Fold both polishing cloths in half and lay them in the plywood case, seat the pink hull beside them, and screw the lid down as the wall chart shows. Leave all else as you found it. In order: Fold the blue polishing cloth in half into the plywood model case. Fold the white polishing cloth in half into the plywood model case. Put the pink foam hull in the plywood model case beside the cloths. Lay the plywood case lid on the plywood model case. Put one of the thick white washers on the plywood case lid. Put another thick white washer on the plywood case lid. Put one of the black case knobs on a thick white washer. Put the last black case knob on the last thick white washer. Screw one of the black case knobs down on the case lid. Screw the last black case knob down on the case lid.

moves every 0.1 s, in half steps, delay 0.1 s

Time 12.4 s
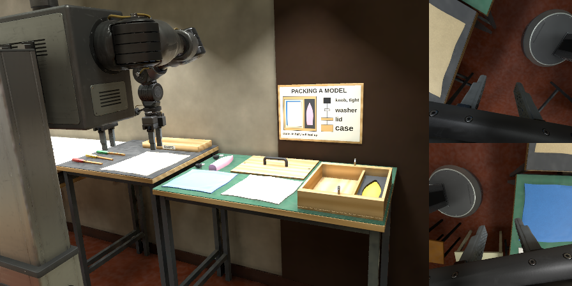C513 R438579592500600500526500596050e479485555 L386579606500600500473500404050e332484616

hold
hold
hold
hold
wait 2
B503500498
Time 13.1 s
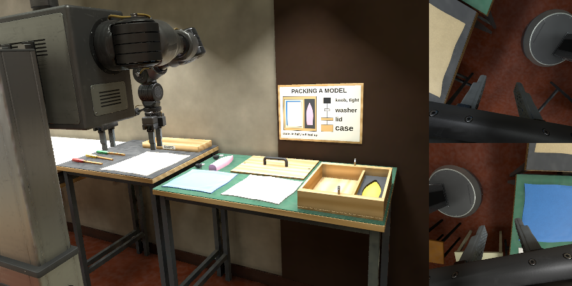C513 R438579592500600500526500596050e479485555 L386579606500600500473500404050e332484616

B512500490
B526500480
B538499471
L511506509 B549498462
R510506508 B555498458
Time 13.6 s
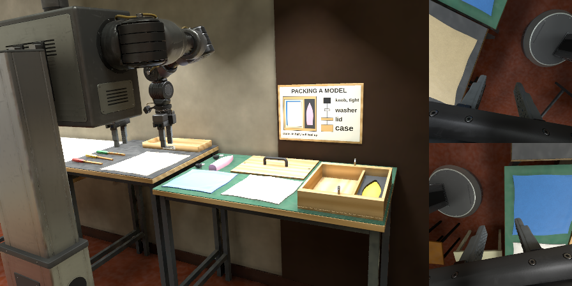C513 R451578599500600500533500594050e488485559 L400578617501600501467501406050e344484627

B559498456
B559498455
R498496494 B557498456
R499498496 B550498462
B540499469
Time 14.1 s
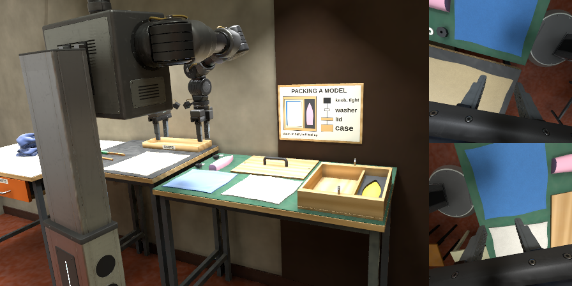C513 R487579615500600500548500588050e516485568 L440579640500600500452500412050e386484659

B528499479
B515500489
R488494493 L488494493
hold
hold
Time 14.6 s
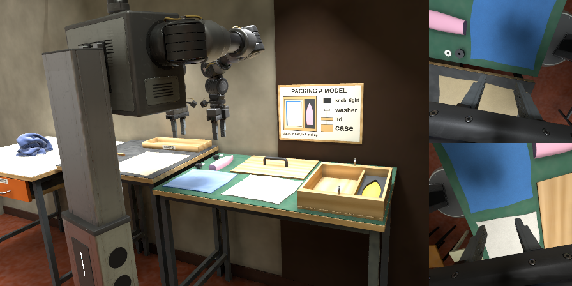C513 R500579619499600500552501585050e529485571 L454579647500600500447500415050e405484671

hold
hold
hold
hold
hold
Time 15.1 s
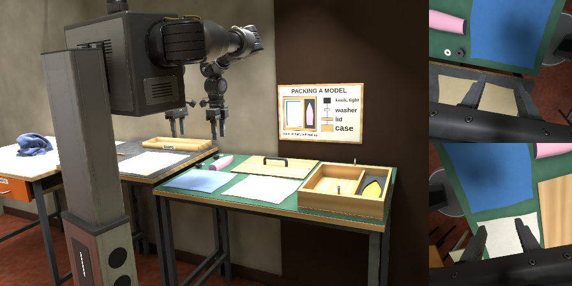C513 R500579619499600500552501585050e528485571 L454579647500600500447500415050e405484671

R496522498 L496522498
R500550500 L500550500
R503574501 L503574501
R504580502 L504580502
R500574500502500499500 L500574500
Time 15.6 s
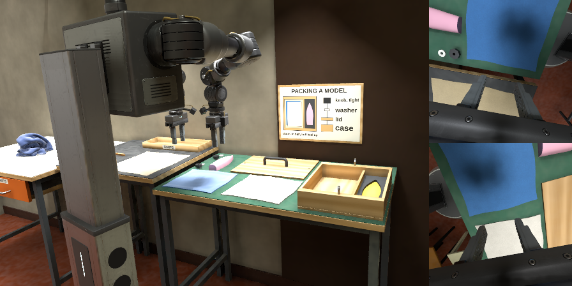C513 R500589618499600500552501585050e527491571 L454589646500600500447500415050e405490670

R496558498 L497556499
R496532498 L498532497
L499512498
R502502499
hold
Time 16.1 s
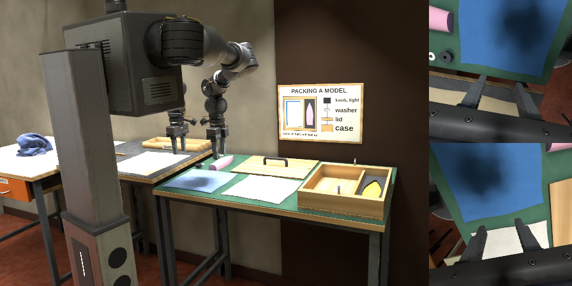C513 R499599618500600500552500585050e525500571 L454599646500600500447500415050e407499669

hold
hold
R500528500 L499528496500498500500
R502558499500498500500 L500560493e513534491
R502588496 L499588491500496500500
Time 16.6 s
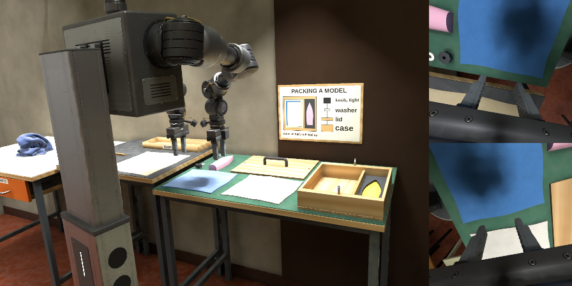C513 R499603618500600500552500585050e524501571 L454603646500600500448500415050e407500669

R502598496500496500500 L503598493
R501596497 L499596491
R501580497 L497580492500498500500
R501558497 L498556497
R501538497 L499538498
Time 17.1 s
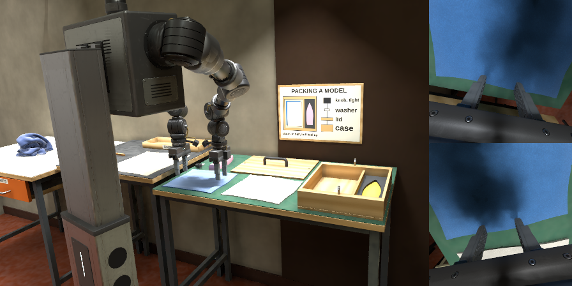C513 R500625617500600500551500586050e516517570 L454625644500600500450500414050e410515664

R500524500 L502524499
R500518500 L502518499
R500510500
hold
L500506500
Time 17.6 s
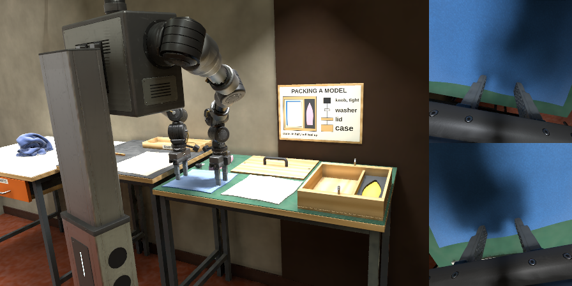C513 R500629617500600500551500586050e512522570 L454629644500600500450500413050e411519663

hold
hold
R500506500500500500490 L500506500500500500490
R500508500500500500490e497512495 L500508500500500500490
R500508500500500500490e497512495 L500508500500500500490
R502508499500500500490e498510497 L500508500500500500490
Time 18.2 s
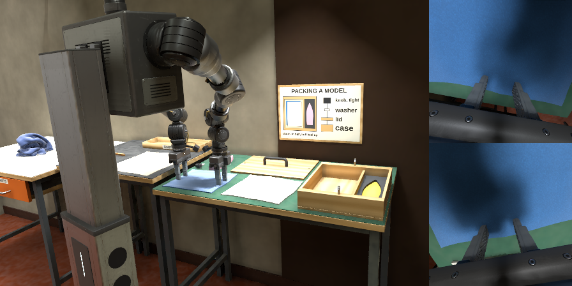C513 R500629617500600500550499586041e512523570 L454629644500600500450500414041e411519662

R502508499498500501490e497506499 L500508500500500500490
R502508499498500501490 L500508500500500500490
R501506502500500500490 L501508502500500500490
R502506499500500500490 L499508503500500500490
R502508499500500500490 L499508503500500500490
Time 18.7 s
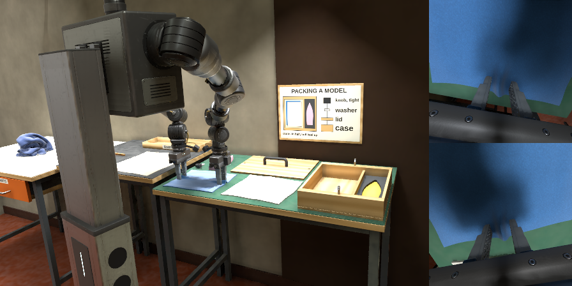C513 R500629617500600500550500586032e512523569 L454629644500600500450500414032e411519662

R502508499500500500490 L499508503500500500490
L499508503500500500490
R503506501498500501490 L499508503500500500490
R503508501498500501490 L499508503500500500490
R500508500499500498493 L499508503500500500493
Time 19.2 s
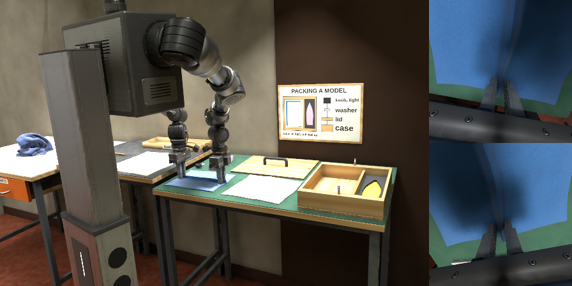C513 R500629617500600501550499587014e512523569 L454629644500600500449501414015e411519663

R502506499499500498493 L499508503500500500493
L499508503500498500493
hold
hold
R500508500500500500490
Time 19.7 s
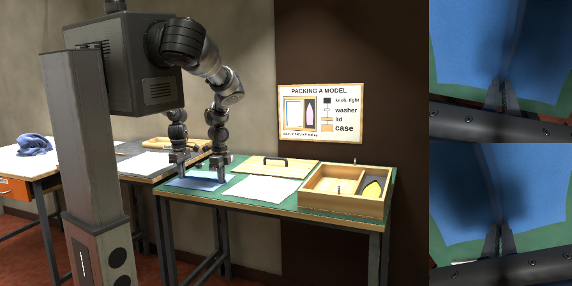C513 R500629617501600500550500587006e512523570 L454629644501600500450501413007e411519663

hold
hold
R502476499 L498478501e503478508
R502444499 L498446501e497458517
R503414501 L501414502
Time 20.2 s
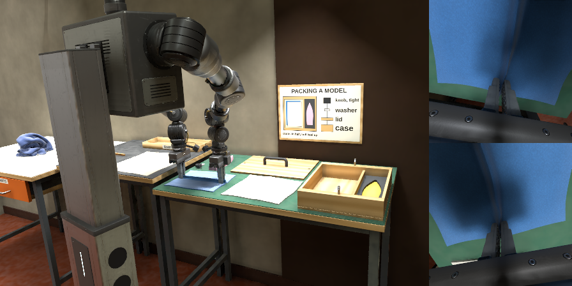C513 R500628617501600500550500587004e513522570 L454628644500600500450501413006e411518663

R501402497 L499402498
R498394497 L498394497
R499396498 L499396498
R500396500 L501396502e493428514
R500396500 L501396502e498422511
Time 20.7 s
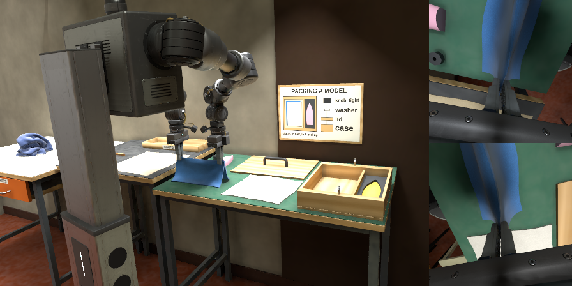C513 R500604617501600501550499587004e525507570 L454604644501600501450501413006e407503668

R500396500e518416502 L500396500
R501400497498502501500e512408504 L499400498499502503500
R497410492498504501500e508410502 L499412498498504501500e501458504
R490432485498508501500e509432496 L500432500498510501500e497446499
R484462477500522500500e507462496 L507462510500522500500e503444498
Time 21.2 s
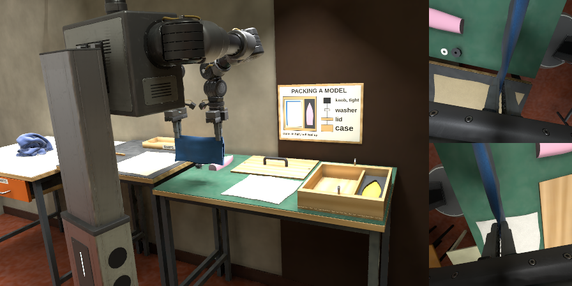C513 R500579617500600500551500586004e530486570 L454579644500600500449501414006e405486670

R479484468500534500500e508476494 L515484519500534500500e509460496
R477496465500540500500e507486496 L523496523498540501495
R472498466500542500500 L525498524501542502500
R467498469498542501500e500504500 L525498519500542500500
R466498470498542501500e497492502 L525498517500542500500
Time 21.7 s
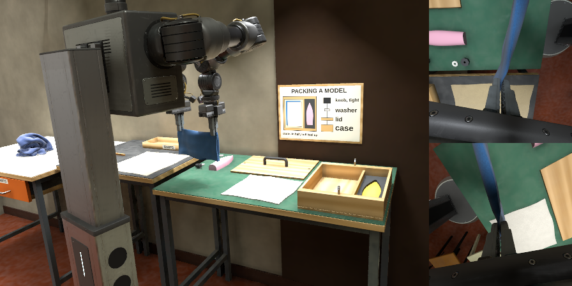C513 R494574610501600500572499569004e531480569 L458574648500600500428500431004e408477670

R464498471500542500500e493492504 L529498514500542500500
R462500472500544500500e492500506 L530500513502542499500
R461502473500542500500 L532500508502542499500
R464500478500540500500e488502508 L529500504500540500500
R475500488498526501500e490496507 L521498503500526500500
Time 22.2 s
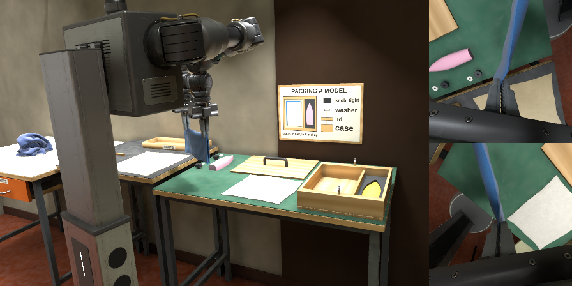C513 R485574603501600500592499539004e529480570 L465574652500600500408500461004e413477668

R489500495498512501500
hold
hold
hold
L500500500
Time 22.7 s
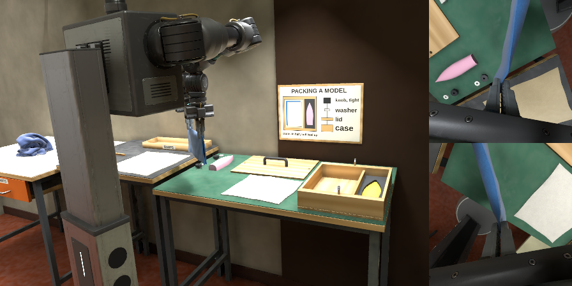C513 R482573601500600500596500528004e528479571 L467573652500600500404500472004e415476667

B500500496
B500500485
B500500470
R505500497 B500500455
L507498496 B500500443
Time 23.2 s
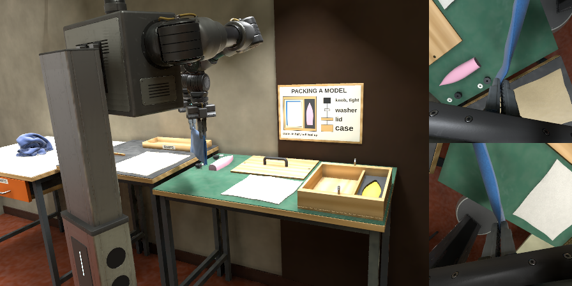C513 R485573599500600499597500524004e530479566 L472574650500600500403500476004e422476668

L507498496501502502500 B500500435
B500500430
L499500498 B500500429
B500500433
B501500439
